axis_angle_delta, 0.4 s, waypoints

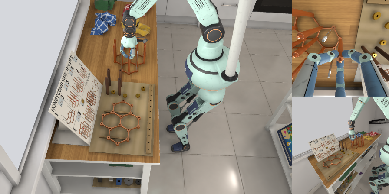R 424 -46 154, 0 0 -100, 62 78 0, 10, tips 0 -13 146, 11 6 145, -12 6 145. Base. Camera 570 1184 1189, -14 -65 -75, -99 15 6

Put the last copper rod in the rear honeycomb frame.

position: 0.1 0.0 -0.2; rotation: -1.00 0.00 -0.01 0.6; gripper: 0.0; thumb: 0.0 0.7 -0.3; index: -1.0 -0.5 -0.5; middle: 0.9 -0.5 -0.5
